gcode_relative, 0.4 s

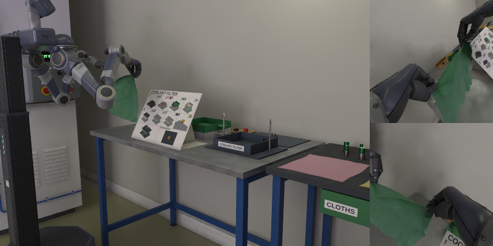R 502 -193 1208, 34 34 -88, 89 19 41, 0, tips 14 51 123, 22 55 127, 3 52 128, -13 47 122, -28 49 109. L 499 36 1183, 16 -39 -91, -80 49 -35, 0, tips 17 -46 120, 22 -52 126, 5 -42 123, -12 -47 122, -27 -49 109. Base. Camera -669 -1868 1270, 68 71 -17, 72 -69 -1

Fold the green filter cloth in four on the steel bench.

T1 G91 G1 X-2.8 Y4.6 Z7.0 A-3.6 B-1.4 C0.6 S0.0
T2 G91 G1 X-0.5 Y4.0 Z-5.3 A-0.1 B0.6 C0.7 S0.0
